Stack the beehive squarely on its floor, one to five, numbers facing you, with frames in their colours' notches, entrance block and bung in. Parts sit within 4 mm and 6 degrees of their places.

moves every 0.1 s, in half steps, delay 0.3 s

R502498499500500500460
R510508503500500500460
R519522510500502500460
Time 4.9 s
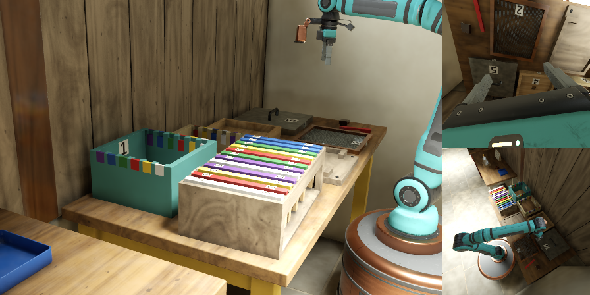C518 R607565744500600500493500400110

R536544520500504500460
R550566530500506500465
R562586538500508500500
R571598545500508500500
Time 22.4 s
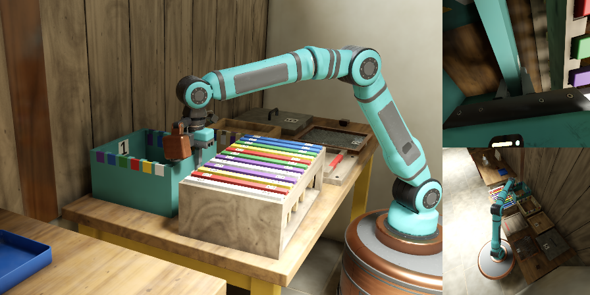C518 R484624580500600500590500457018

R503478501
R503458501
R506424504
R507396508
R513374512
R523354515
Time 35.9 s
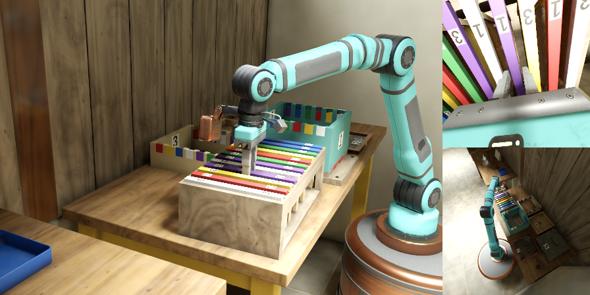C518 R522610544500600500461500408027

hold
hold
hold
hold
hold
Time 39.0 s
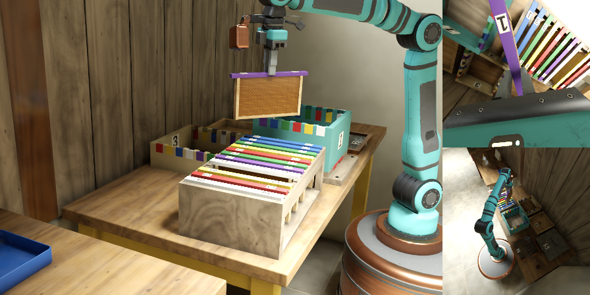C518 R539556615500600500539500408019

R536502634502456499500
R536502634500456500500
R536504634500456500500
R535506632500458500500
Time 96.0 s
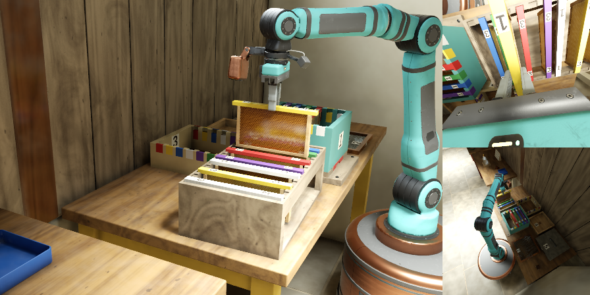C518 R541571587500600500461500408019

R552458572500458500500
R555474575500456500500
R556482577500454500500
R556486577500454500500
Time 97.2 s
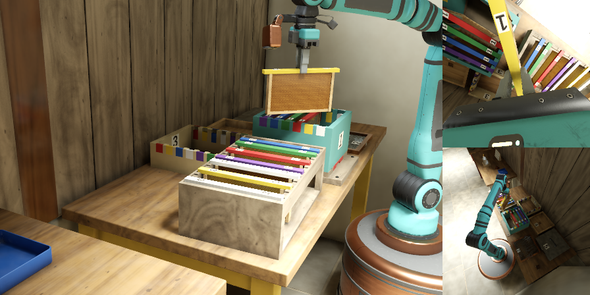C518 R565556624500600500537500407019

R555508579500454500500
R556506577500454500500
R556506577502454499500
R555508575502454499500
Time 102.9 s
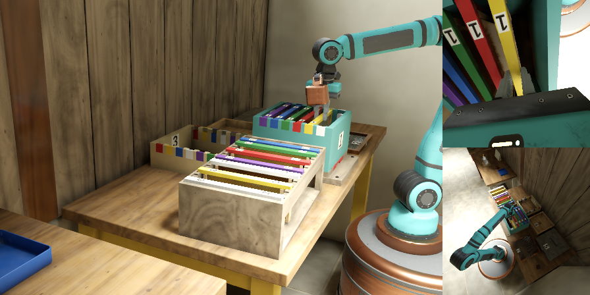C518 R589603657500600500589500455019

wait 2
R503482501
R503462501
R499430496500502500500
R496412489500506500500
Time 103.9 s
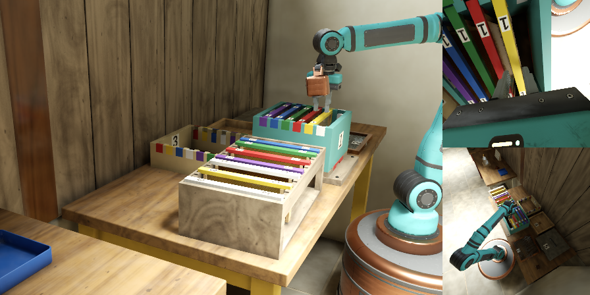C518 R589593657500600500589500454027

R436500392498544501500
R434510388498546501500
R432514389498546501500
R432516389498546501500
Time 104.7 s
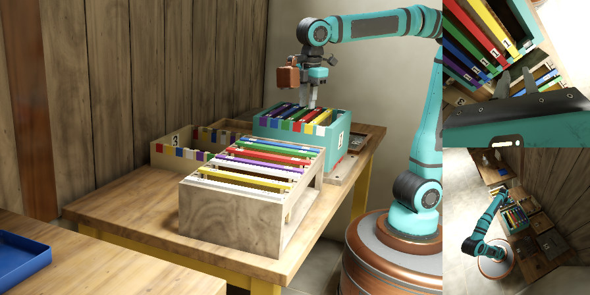C518 R568586623500600500557500418027

R433520391498544501500
R433520391498546501500
R436518392498546501500
R433518391500546500500
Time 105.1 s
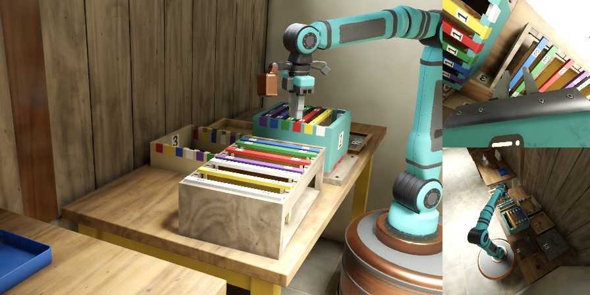C518 R558589606501600501535500406027

R434518393498546501500
R434518393498546501500
R434520393499544503500
R436520392500544500500
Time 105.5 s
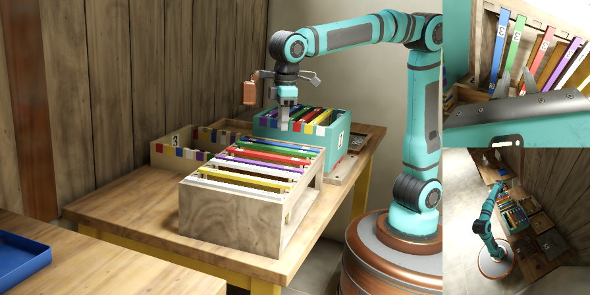C518 R545593584501600500505500400027

R440524401500542500500
R447526414498538501500
R459524434498528501500
R473516453498520501500
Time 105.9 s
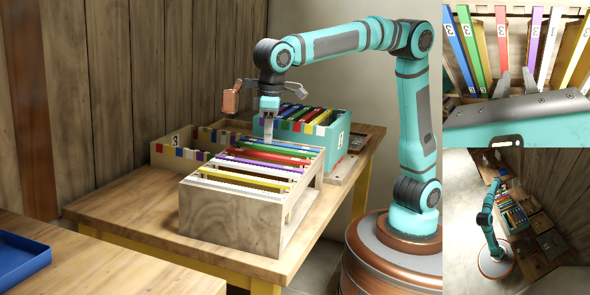C518 R534596567500600500481500402027

R486508475
hold
hold
hold
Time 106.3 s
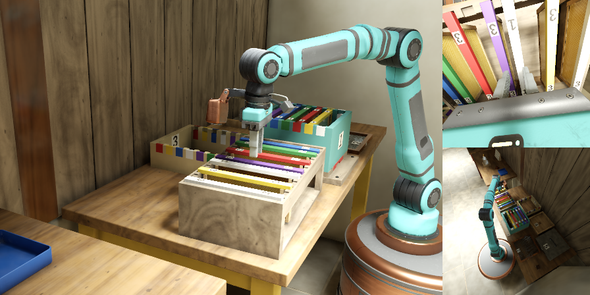C518 R526601554500600500462500407027

hold
R501514502
R501532504
R501544504
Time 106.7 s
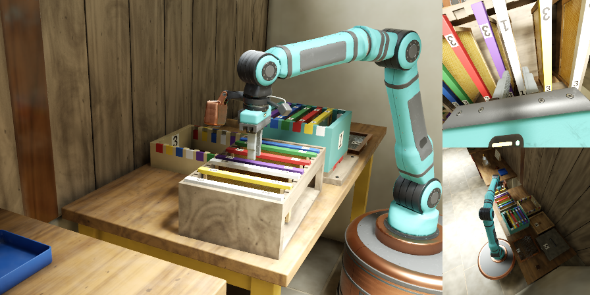C518 R525602552500600500461500408027

R503540503
R503524501
R503510501
hold
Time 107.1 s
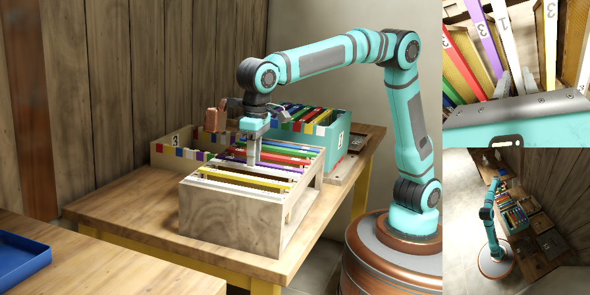C518 R525607553500600500461500408027

hold
hold
R503496501501500502473
hold
hold
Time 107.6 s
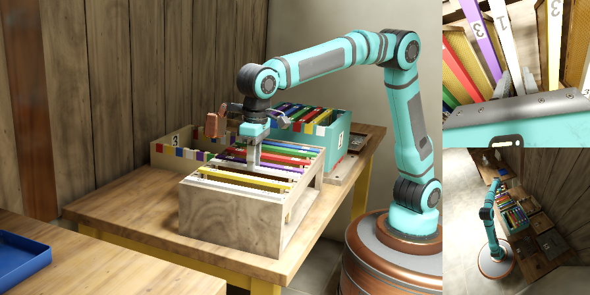C518 R525610553500600500461500408027

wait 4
R501496504500500500500
hold
hold
hold
R503476501
R503454501
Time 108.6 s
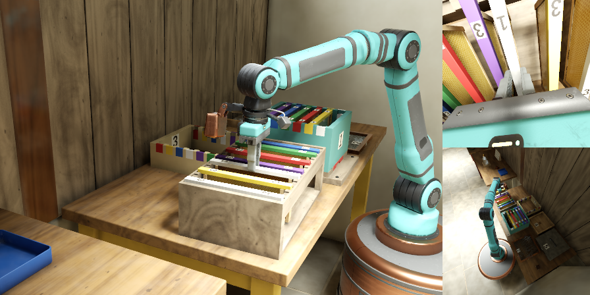C518 R525610553500600500461500408019

R503420501
R501394502
R501374502
R501364502
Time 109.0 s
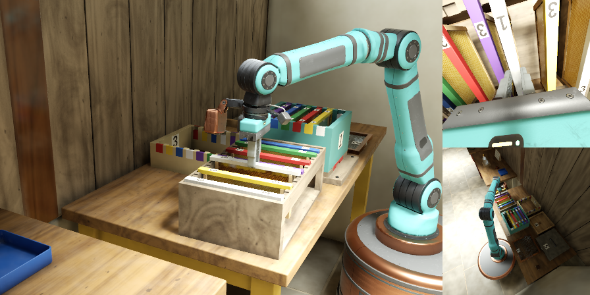C518 R525606553500600500461500408019

R503360503
R506360504
R514366518500494500500
R527378535500486500500
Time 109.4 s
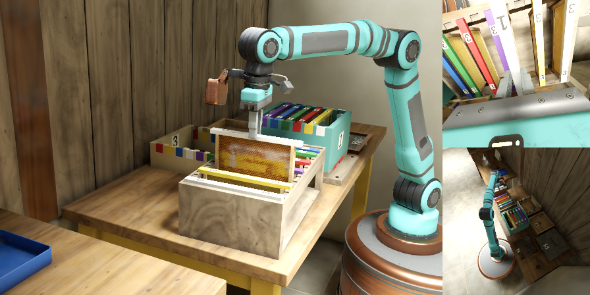C518 R525585553500600500461500408019

R546406561500474500500
R563434583500464500500
R576462599500458500500
R581480608500456500500
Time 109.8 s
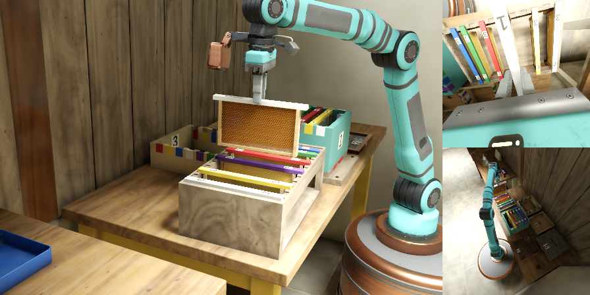C518 R528563556500600500465500406019

R582492610500454500500
R583496611500452500500
R583494611500452500500
R585494611500454500500
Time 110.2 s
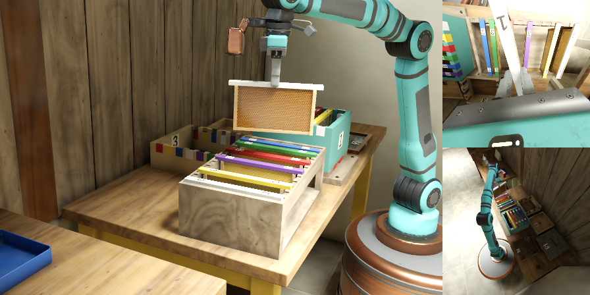C518 R540556573500600500490500401019

R585494611500454500500
R582496610500454500500
R582496610500452500500
R582498610500454500500
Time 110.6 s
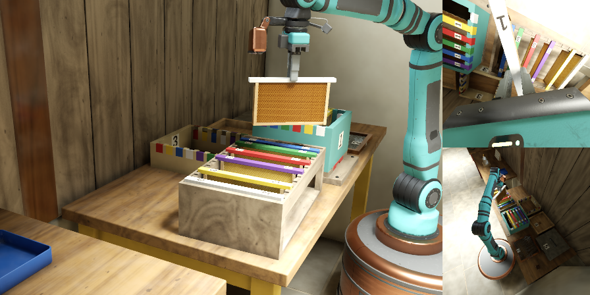C518 R556556595500600500522500402019

R583500611500454500500
R585502611500454500500
R583504611502452499500
R584504609503452501500
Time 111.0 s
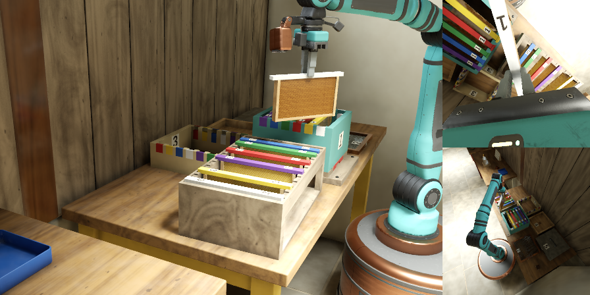C518 R568556612500600500546500411019

R582504610500452500500
R581504608500454500500
R576512601500458500500
R568518591502462499500
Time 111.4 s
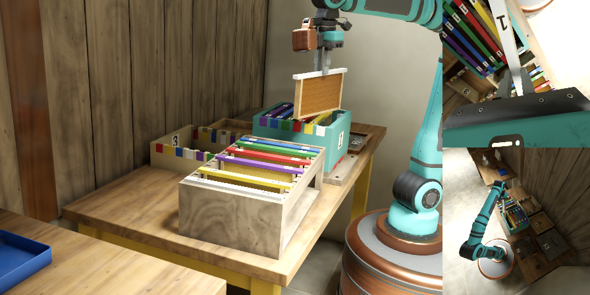C518 R584558633500600500572500431019

R553518569502470499500
R539514549502478499500
R521508526
hold
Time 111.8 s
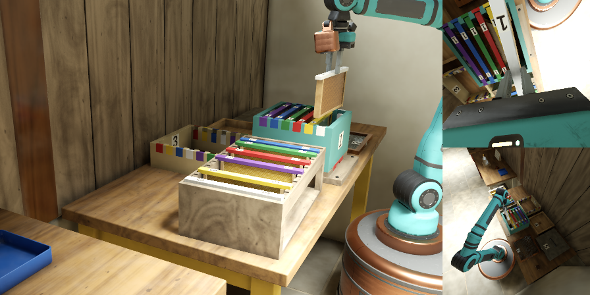C518 R595561650500600500587500450019

hold
hold
hold
hold
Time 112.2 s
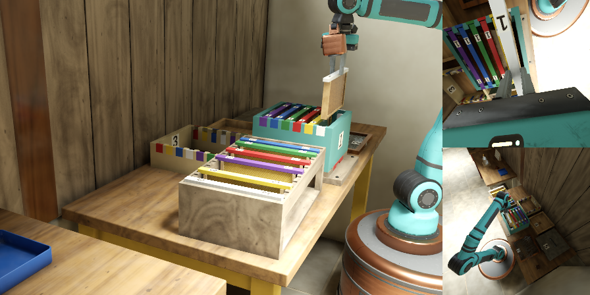C518 R598562653500600500589500454019

hold
R504498499
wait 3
R502514499
R503532497500498500500
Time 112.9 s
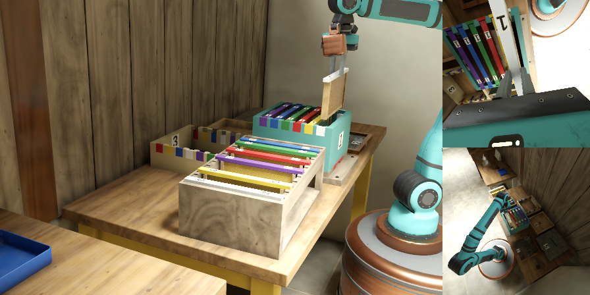C518 R598562653500600500589500454019

R503560497
R504580499
R503600501
R503610501
R502606499
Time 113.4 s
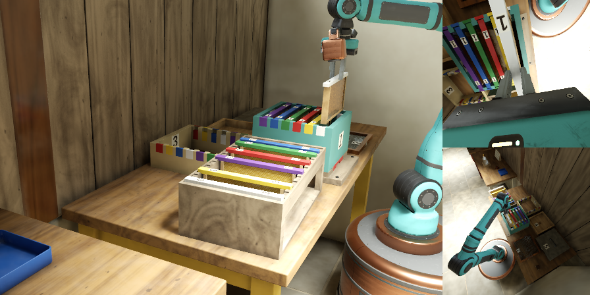C518 R598569653501600500589500455019

R502594499
R502572499
R503550501
R503526501
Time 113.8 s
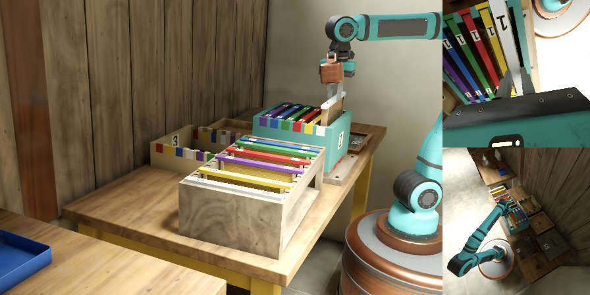C518 R598586653501600500589500455019

hold
hold
R502496499
hold
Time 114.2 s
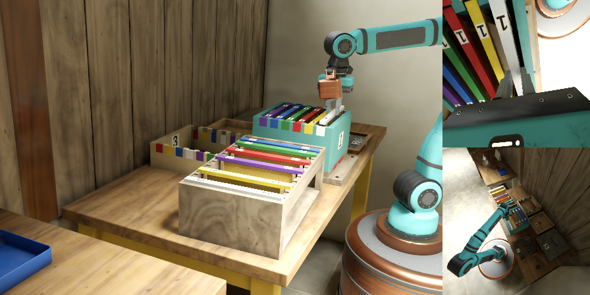C518 R598597653501600500589500455019

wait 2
R502500499
R502504499
R502508499
R502508499
R503506501
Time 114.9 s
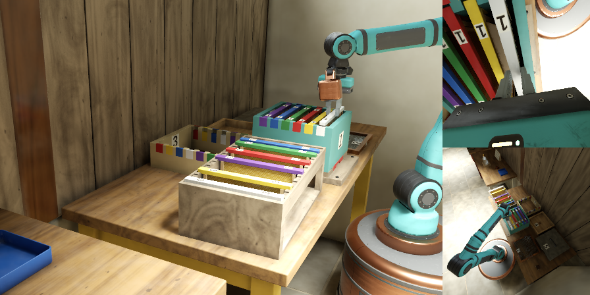C518 R598597653501600500589500455019

hold
hold
hold
R502498499500500500510
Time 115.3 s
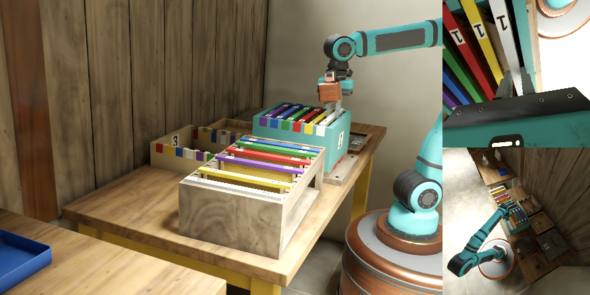C518 R598599653501600500589500455019

R502498499500500500508
hold
hold
hold
hold
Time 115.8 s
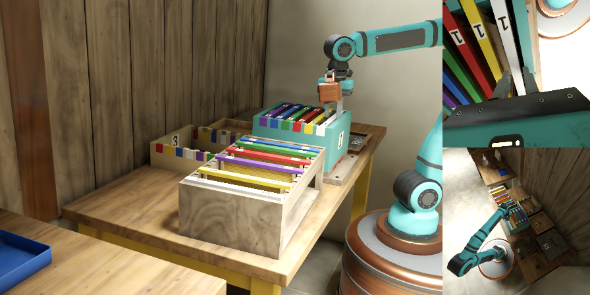C518 R598599653501600500589500455027

R503480501500500500509
R503462503
R511438513
R523426525
R541436550
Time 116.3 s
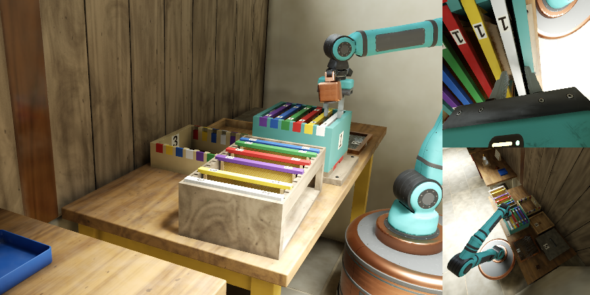C518 R598597653501600500589500455036

R557458572501502502500
R569488589
R575508597
R579522602
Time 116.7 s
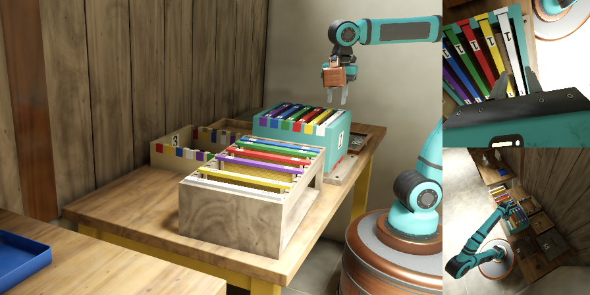C518 R602587659501600500589500455036

R579532602
R576544599
R572556594
R568568591
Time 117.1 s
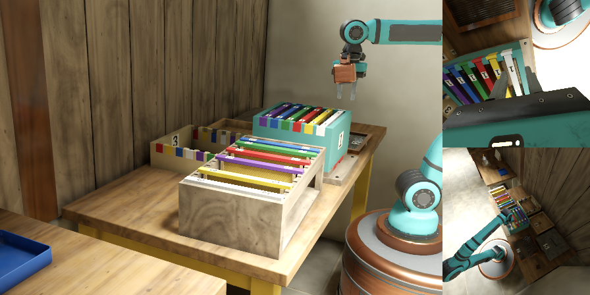C518 R615588676500600500589500454036

R566578586
R564584585
R562586581502502499500
R560588582
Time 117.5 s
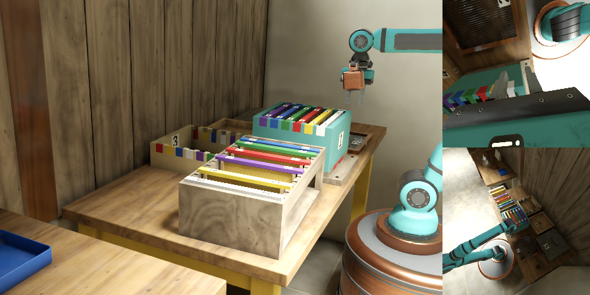C518 R627598692499600499589500454036

R560588582
R560590582
R559590578
R554588571501500497500
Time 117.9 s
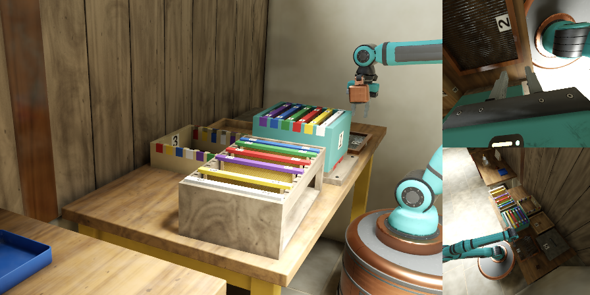C518 R637613706499600499589500454036

R546582561
R535566546
R526548533
R516526518
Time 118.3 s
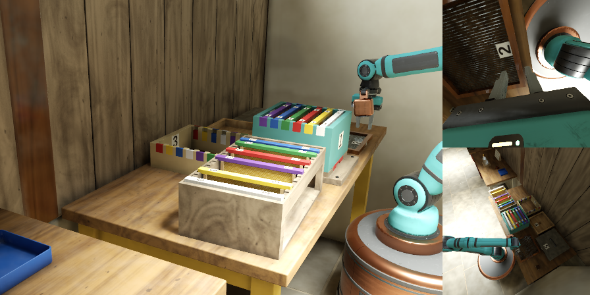C518 R648630720500600499589500454036

hold
hold
hold
hold
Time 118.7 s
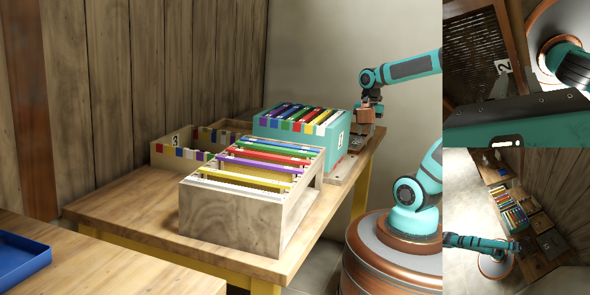C518 R651636724500600500589500454036

hold
R499500503
hold
hold
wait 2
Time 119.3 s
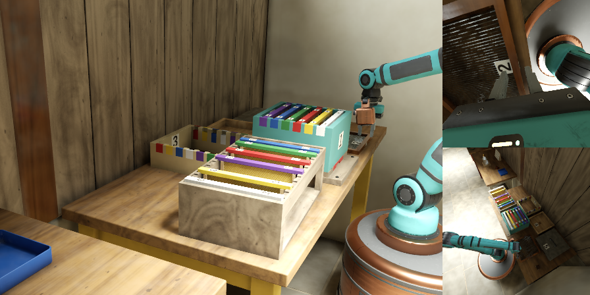C518 R651636725500600500589500454036

R500510500
R500522500
R501538502
R501544502
R501542502
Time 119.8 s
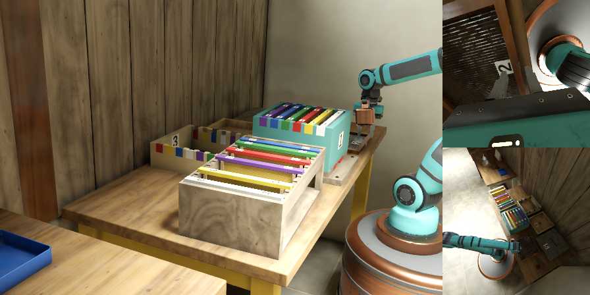C518 R651638725500600500589500454036

R500530500
R502516499
hold
hold
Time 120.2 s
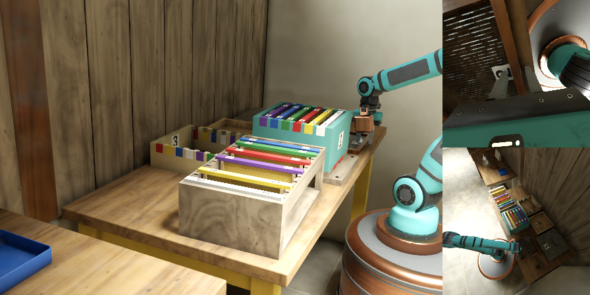C518 R650645725500600500589500454036

R502502499500500500463
hold
hold
hold
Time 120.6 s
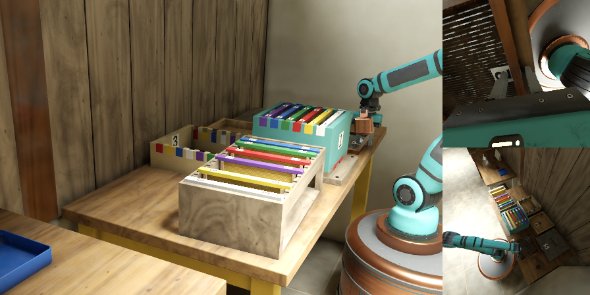C518 R650646725500600500589500454029

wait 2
R500484500
R500464500
R499432496
R495408493
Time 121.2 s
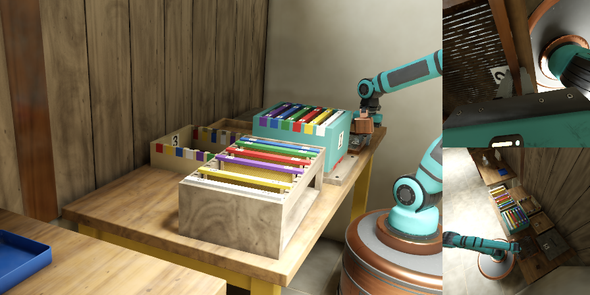C518 R651645725500600500589500454018

R490386485
R487376477
R481374469
R477376464
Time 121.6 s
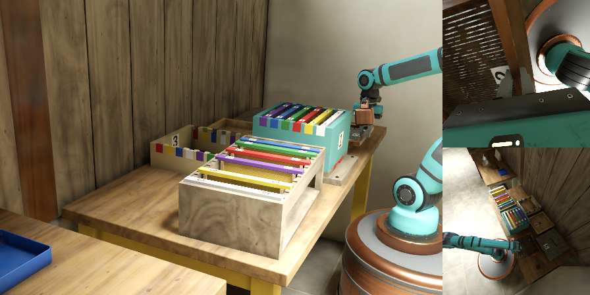C518 R650632723501600499589499454018

R474378461
R472380457
R467386449
R461396440
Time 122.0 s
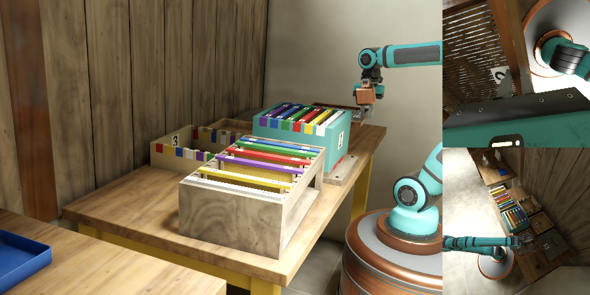C518 R646610717501600500589499454018

R454420428
R449444421500498504500
R447468415
R445484414
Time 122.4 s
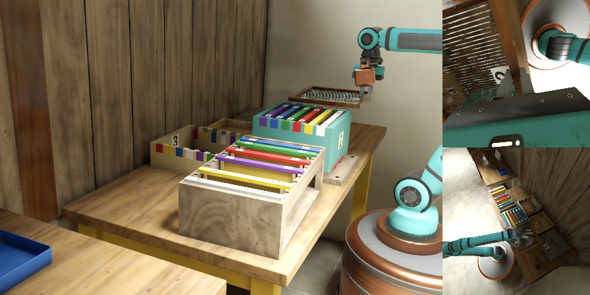C518 R640592707502600500589499454018

R444494412
R441500411499498503500
R441502410
R438502404
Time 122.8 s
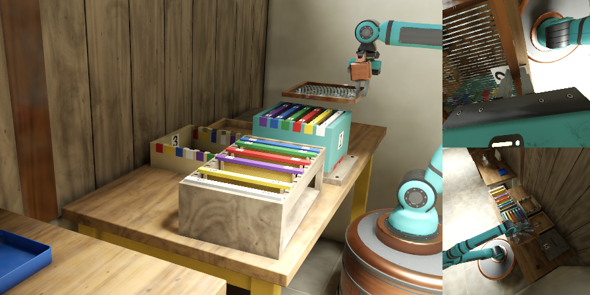C518 R631588692501600500589499454018

R437502400
R433502395
R431504392
R433508395499498503500
